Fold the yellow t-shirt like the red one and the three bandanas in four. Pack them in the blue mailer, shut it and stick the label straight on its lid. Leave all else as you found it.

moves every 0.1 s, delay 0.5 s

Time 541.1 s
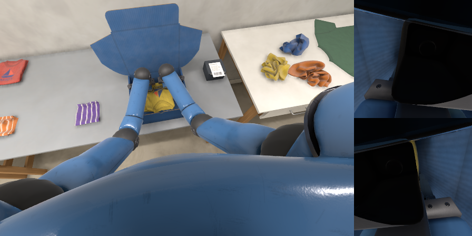C566 R483691393491593537482462591035e528637301 L457691387494593537518538409041e452636286

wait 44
R500498500 L500499500
R501497500 L500497501
R501493501 L500493502
R501488501 L501488502500499500500
R500482501 L501482501
R500477500501500500500 L500476500501500500500
R501473498 L500473498
R503472495501500501500 L500471494501500500500
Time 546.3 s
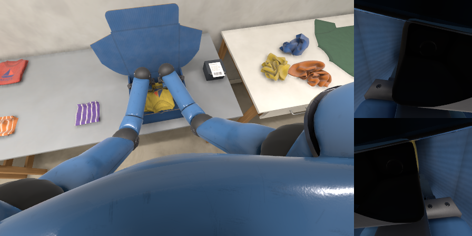C566 R483690393491593536482462591035e528637301 L457691387494593537518538409041e452636286

R505471492 L500470490
R508473488 L499473485500500499500
R510475485 L498475481
R512477482499500501500 L496476479
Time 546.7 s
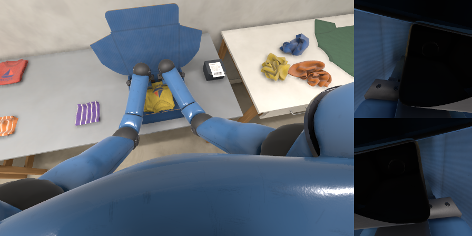C566 R484684393491593537482462591035e528636302 L457684388494593537519538409041e452636287

R513479481 L494480477
R516483480 L491486475
R518488481500500500500 L486491475499500500500
R518492483 L481495476
